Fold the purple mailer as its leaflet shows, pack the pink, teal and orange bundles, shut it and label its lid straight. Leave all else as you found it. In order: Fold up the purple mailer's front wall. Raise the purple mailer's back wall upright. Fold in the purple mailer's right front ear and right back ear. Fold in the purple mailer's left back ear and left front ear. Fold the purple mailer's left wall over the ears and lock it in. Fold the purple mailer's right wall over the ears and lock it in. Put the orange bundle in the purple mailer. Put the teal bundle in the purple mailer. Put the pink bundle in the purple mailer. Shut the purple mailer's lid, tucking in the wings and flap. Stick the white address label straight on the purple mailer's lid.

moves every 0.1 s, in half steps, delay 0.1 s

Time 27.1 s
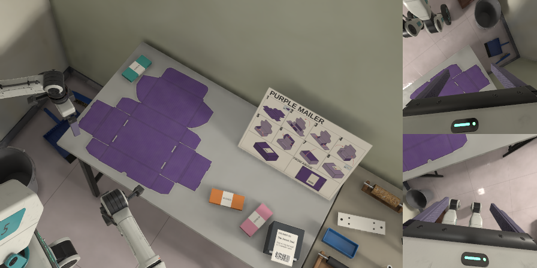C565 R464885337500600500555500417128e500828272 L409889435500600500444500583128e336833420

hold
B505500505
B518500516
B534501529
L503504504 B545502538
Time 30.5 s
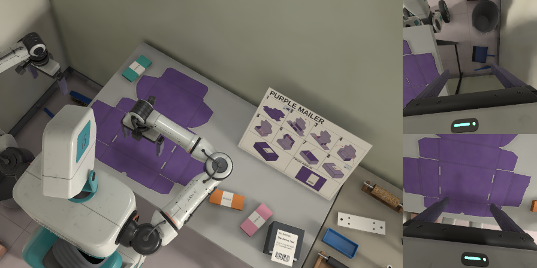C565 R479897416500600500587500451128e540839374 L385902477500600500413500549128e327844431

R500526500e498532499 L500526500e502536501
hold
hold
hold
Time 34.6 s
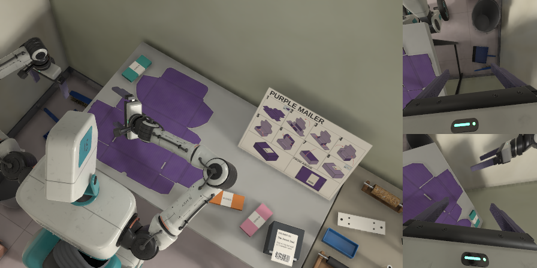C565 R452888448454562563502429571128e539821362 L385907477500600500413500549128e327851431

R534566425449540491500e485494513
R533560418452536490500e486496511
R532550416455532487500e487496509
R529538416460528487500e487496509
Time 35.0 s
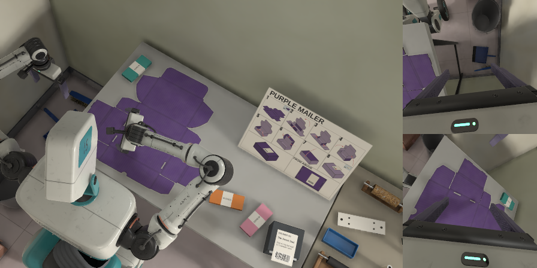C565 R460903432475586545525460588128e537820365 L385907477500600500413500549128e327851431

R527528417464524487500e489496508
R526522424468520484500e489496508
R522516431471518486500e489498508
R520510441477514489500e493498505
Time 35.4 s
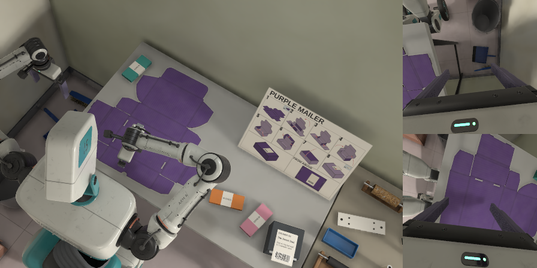C565 R466910414492597523540482590128e534819366 L385907477500600500413500549128e327851431

R516506450480510490500e495500506
R512502461485508490500e495500506
R509502473490506493500
R505502485493504497500
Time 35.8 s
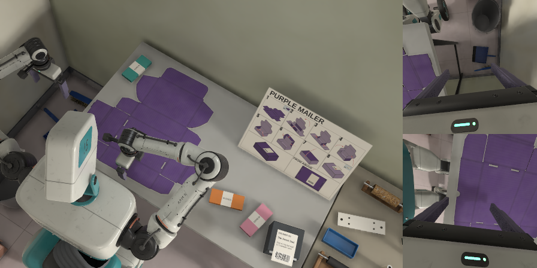C565 R470911403501600508547492588128e533819367 L385907477500600500413500549128e327851431

R503500495
hold
R500500500
hold
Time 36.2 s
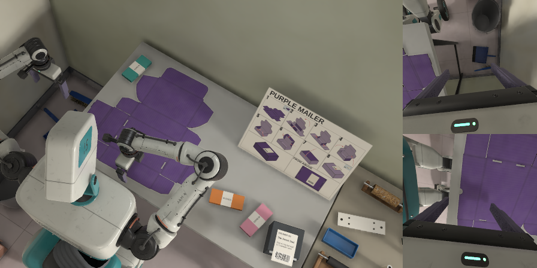C565 R470911401503600505548494587128e533819367 L385907477500600500413500549128e327851431

hold
L501500503
L505502507503502499500
L514502511506504496500
L522502519512506495500
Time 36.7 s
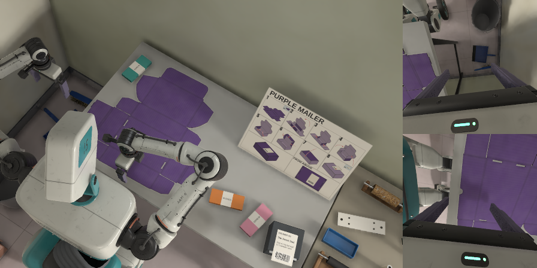C565 R470911401503600505548494587128e533819367 L386908478501600501413500550128e327851431

L530502526514508494500
L538502532518510491500
L546500538521512488500
L554496540524514487500
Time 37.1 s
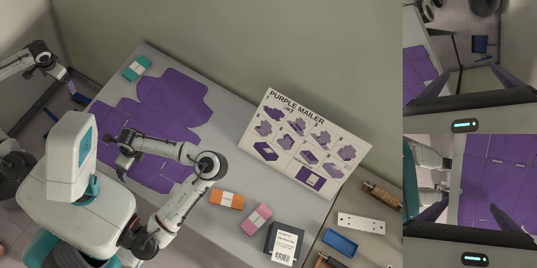C565 R470911401503600505548494587128e533819367 L393908484507599513417499555128e328851432

L564490542527518486500
L574486545530520484500
L584480543534524481500
L593472538535528479500
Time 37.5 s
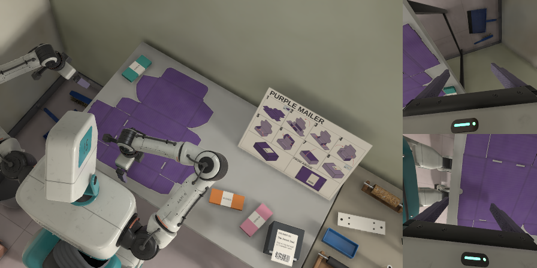C565 R470911401503600505548494587128e533819367 L409906494521593532425494566128e330851434

L602462532537532478500e508494506
L610454520541534475500
L615446509542538474500
L611446496542540474500
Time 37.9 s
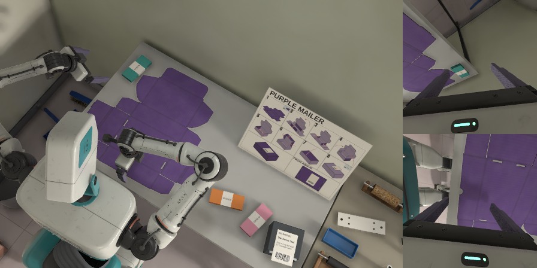C565 R470911401503600505548494587128e533819367 L432897500545575548442484580128e333851436

L595452488542540474500
L570462483542538474500
L552464474544536473500
L554442466554540475500
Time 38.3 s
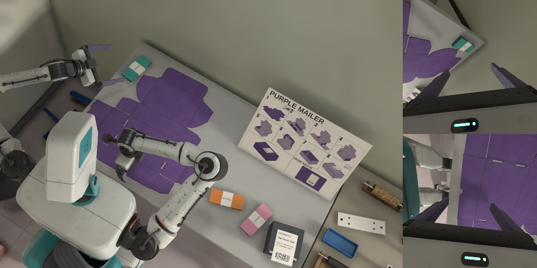C565 R470911401503600505548494587128e533819367 L451887498572547551462466586128e333854437

L568402460570546479500
L583372449585548481500
L583366434590546484500
L572376415591544486500
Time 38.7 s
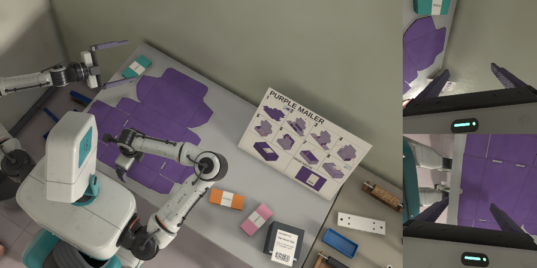C565 R470911401503600505548494587128e533819367 L467864487592509537482425564128e333857437

L559394397591544486500
Re502500501 L547418385588544487500e533518523
Re501500503 L535444382588542489500e534522521
L526472383587540491500e537518520
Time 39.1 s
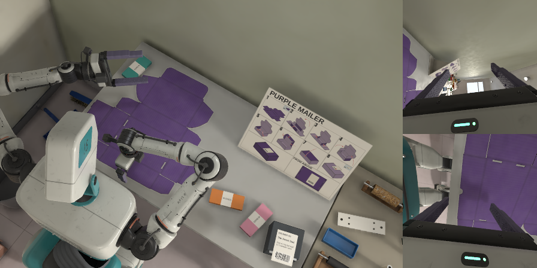C565 R470911401503600505548494587128e533819367 L480843464599487501487401505128e340859442

L516494390584538492500e538520518
L509514404580534495500e532524516
L504532419577532497500e531520515
L499544437572528499500e531518513
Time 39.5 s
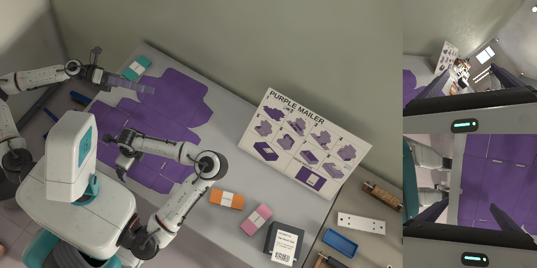C565 R470912400503600505548494587128e533819368 L483843441594494466476417449128e348864446

L498552454569524500500e531522510
L496560471565522503500e529520510
L495564488560518505500e525516508
L496562500556516505500e528518507
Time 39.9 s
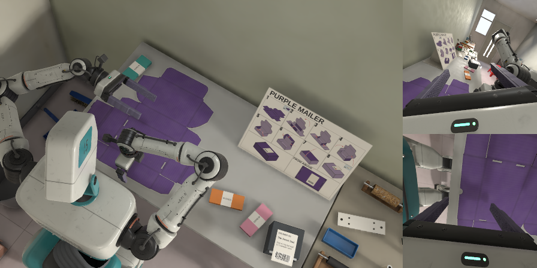C565 R470912401503600505548494587128e533819367 L483855432586517452465452419128e354868449

L495558511550512507500e524518505
L494560517545510508500e522516504
L489562519540510513500e521514503
L485566517534510517500e519514502
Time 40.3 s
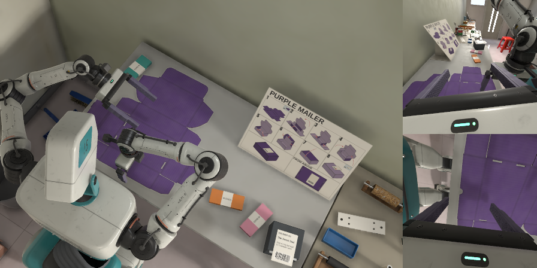C565 R470911401503600505548494587128e533819367 L481869435580540455458483411128e359872450

L481566515530508517500e515514501
L480562513525508517500e509512500
L480554510521506517500e509508500
L482544509515504514500e509508500
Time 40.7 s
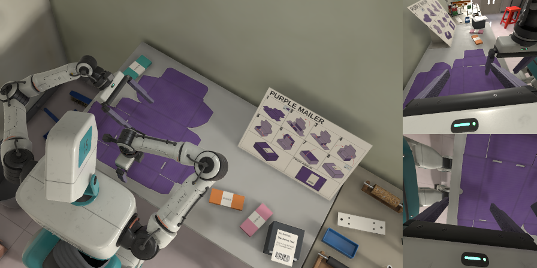C565 R470911401503600505548494587128e533819367 L477883438571559461454496411128e362875450

L485532508511504510500e504506500
L488522505507504508500e506504501
L495510502505502504500
L500502500
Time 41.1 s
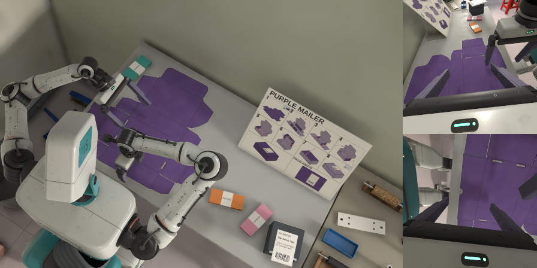C565 R470912401503600505548494587128e533819367 L474890439565566464452500413128e363877450

hold
L500500500
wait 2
R500510500500500500462 L510528494500498500460
R502518501 L521554488500498500460
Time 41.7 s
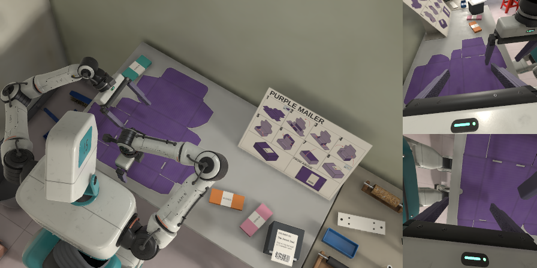C565 R470912401503600505548494587128e533819367 L474890439565567464452500412128e363877450

R501522503500498500500 L525564485500500500460
R499522502 L524562487
R500522500 L524562487500500500460
R500522500 L524560487500500500460
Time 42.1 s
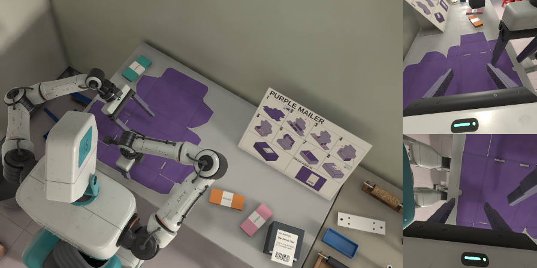C565 R471917401503600505548494588090e533821369 L480904436565567464452500412094e365883449

R499520502e495502506 L521556488500500500468
R500518500 L516552490
R502516501 L510544494
R500516500 L508534497
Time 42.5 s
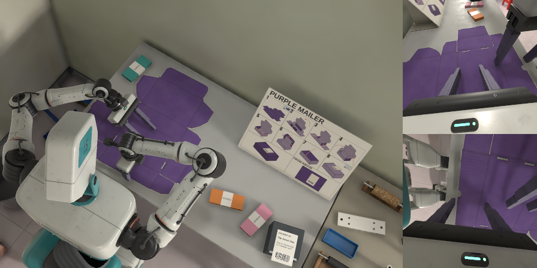C565 R471921401503600505548494588090e532823371 L484917434565567464452500413056e368889447

R498514499 L504528497
R500510500 L500522500
L497516501
L497516501
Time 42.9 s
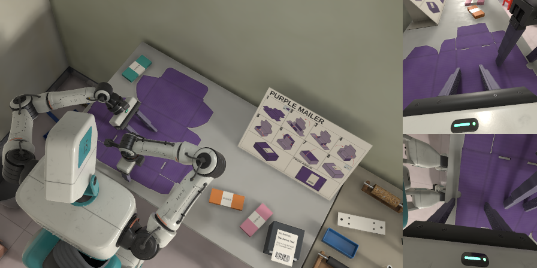C565 R471923401503600505548495588090e532824372 L485920433566566464452500412056e368891446

R500508500503500499500
hold
L497516501502500505500
hold
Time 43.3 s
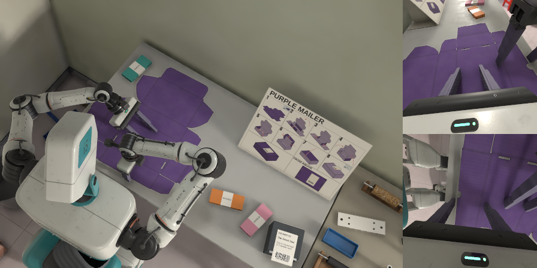C565 R471923401502600505548495588090e532824372 L485920433566566464452500412056e368892446

hold
R505504507 L496534500
R509502513 L496548500
R510500516 L493552501
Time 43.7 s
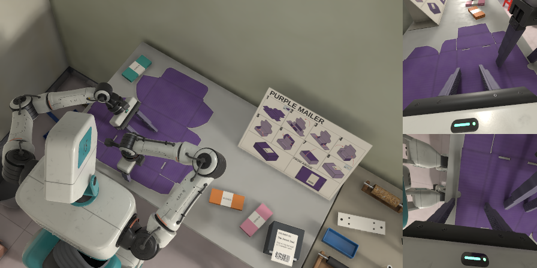C565 R471923401502600505548495588090e532824372 L485920433567565464452501412056e368892446

R507498512
R506492510
R506484510
R507472512
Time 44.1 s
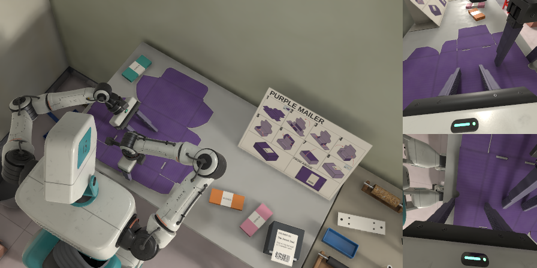C565 R471922402503600505548494588091e533824371 L486920433568563463452500412056e367893445

R509462518
R512462521
R515464525
R516468530e502484487
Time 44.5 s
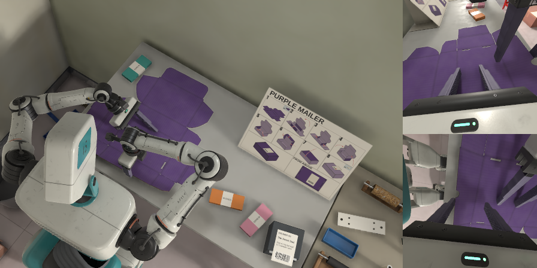C565 R472915404502600505548495588091e534822369 L486920433568563463452500412056e367893445

R516470530
R508476515
R496488494
R487516476
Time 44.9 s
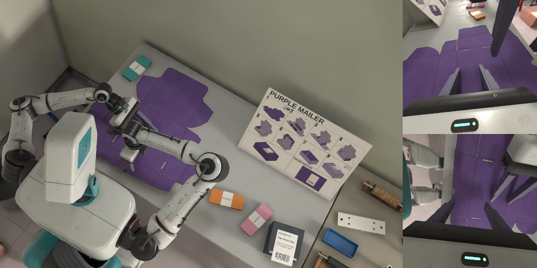C565 R474909407503600505548494588090e534820367 L486920434568563463452500412056e367893445

R484546472
R491562482
R498560495e492518521
R500538500
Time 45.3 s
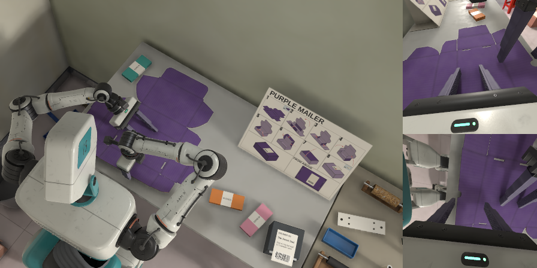C565 R471919401503600506548493588090e533822369 L486920434568563463452500412056e367893445

hold
hold
R503500504
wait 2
R502502505
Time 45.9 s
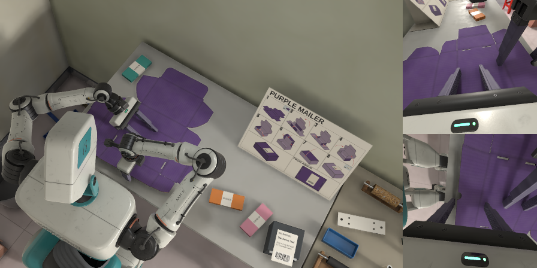C565 R471922401503600506548493588090e532823371 L486920434568563463452500412056e367892445

hold
R503502504
hold
hold
R505498509
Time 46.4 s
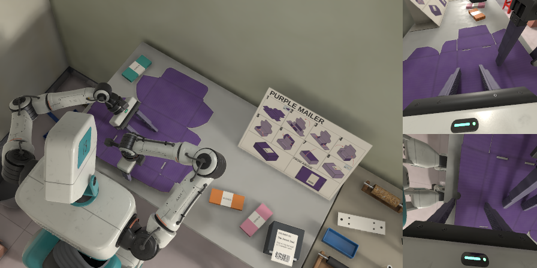C565 R471922402503600506548493588090e532823371 L486920434568563463452500412056e367892445

R509494518
R510480520499504502500
R515466520499512502500
R525462521499530502500
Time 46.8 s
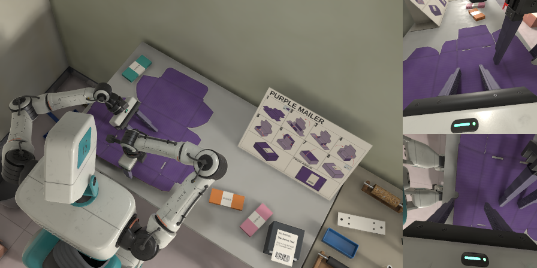C565 R473918404502600505549495587091e533823370 L486920433568563463452500412056e367892445

R532464520499548502500e511480472
R538468518498560504500e510478469
R540474515498566504500
R540480513496568503500
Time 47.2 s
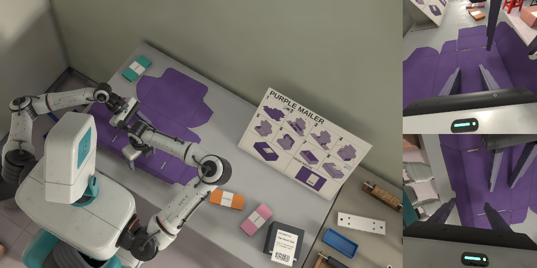C565 R479910407501600502578498563090e536820365 L486920433568563463452500412056e367893445

R540488515498568504500
R537500520502566510500e520496472
R537514525506560519500e536510462
R531528528513542533500e562540446
